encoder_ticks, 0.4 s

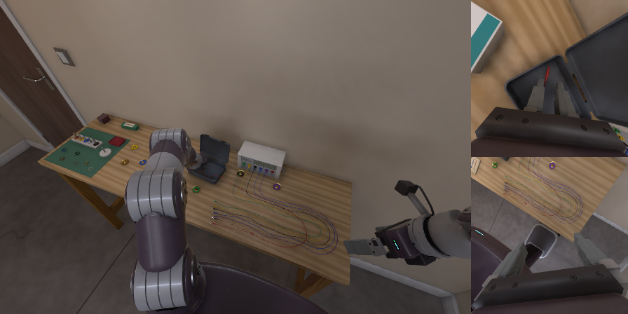R joints 22 -10 -1 141 29 51 99, 294 -192 320, 19 33 -93, 66 -74 -13, 94. L joints 27 44 46 61 106 8 95, 562 414 28, 52 12 -84, 64 -71 29, 24. Torso joints 782. Base. Head 21 48. Camera 15 29 807, 62 24 -74, 36 -93 0
2298,1934,2038,3652,2378,2624,3172,94,2357,2548,2570,2739,3259,2135,3125,24,782,0,0,2048,2287,2594

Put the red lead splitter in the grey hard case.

2299,1933,2038,3652,2378,2625,3171,94,2358,2501,2552,2801,3247,2135,3137,24,782,0,0,2048,2287,2594
